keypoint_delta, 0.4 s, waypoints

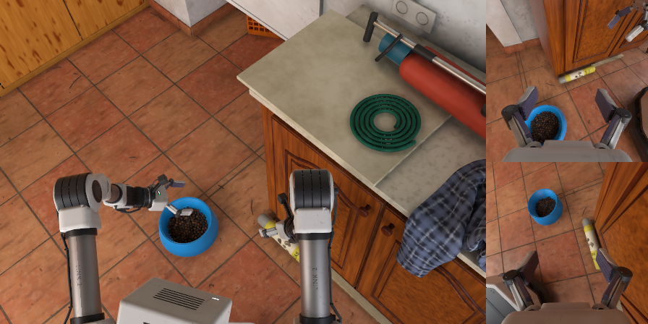R -10 1406 664, -41 79 44, 86 17 49, 96. L -294 1370 757, 81 54 25, 29 1 -96, 96. Camera 1807, -7 84 54, 100 8 0

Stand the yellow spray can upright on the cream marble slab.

R500535499 L500535500501501501501501501
